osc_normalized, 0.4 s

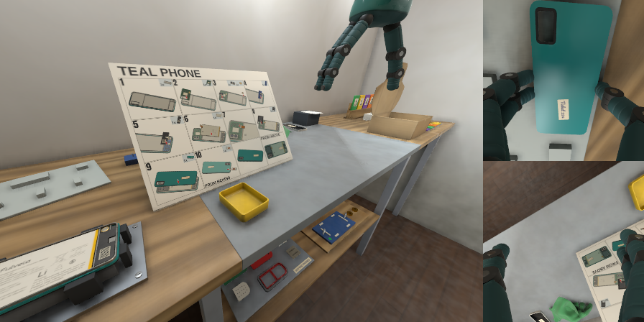R 510 -282 232, 0 0 -100, 0 100 0, 126, tips 0 -75 146, 12 74 147, -12 74 147. L 508 581 25, 0 0 -100, 75 66 0, 70, tips 0 46 145, 12 -41 147, -12 -41 146. Base. Camera 199 -12 226, 90 -12 -43, -13 -99 0

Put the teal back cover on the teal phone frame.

[0.000, 0.000, 0.000, 0.000, 0.000, 0.000, -1.00, 0.000, 0.000, 0.000, 0.000, 0.000, 0.000, 0.000, 0.000, 0.000, -0.001, -0.001, 0.110, 0.000, 0.000, 0.000, 0.13, 0.000, 0.000, 0.000, 0.000, 0.000, 0.000, 0.000, 0.000, 0.000, 0.000, 0.000, 0.000]
